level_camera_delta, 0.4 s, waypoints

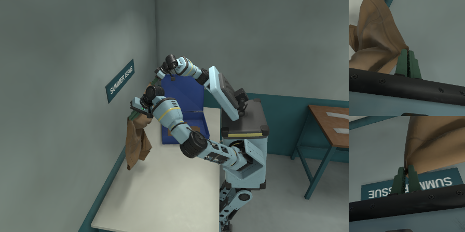R -144 668 1429, -63 77 11, -17 0 -99, 8. L -223 665 993, -64 76 11, -76 -60 -26, 3. Base. Camera 1292, 0 55 84, 100 -1 0

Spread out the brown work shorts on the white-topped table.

R505498501500501500497 L504498499499499500498 B526505499
